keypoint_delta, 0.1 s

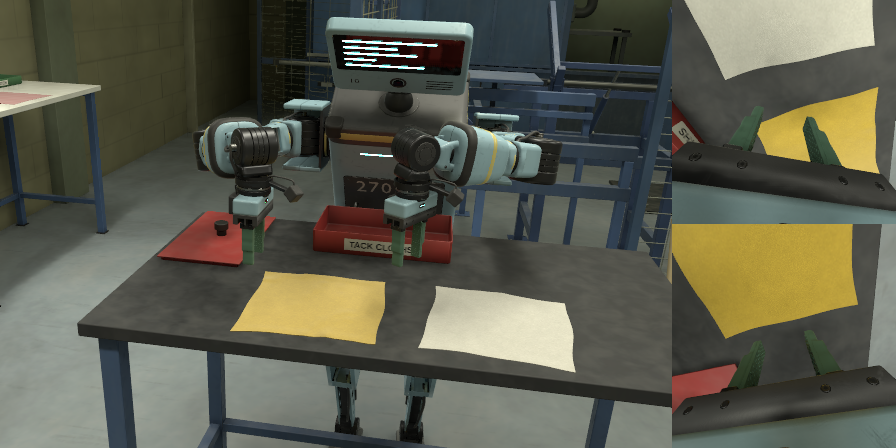R -143 479 1153, -2 100 0, -17 0 -99, 53. L 154 474 1150, 0 100 0, -65 0 -76, 53. Base. Camera 578, 1 34 94, 100 -4 0

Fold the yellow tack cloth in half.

R501503499499500496501500504 L486505491512500498489500503 B500500500
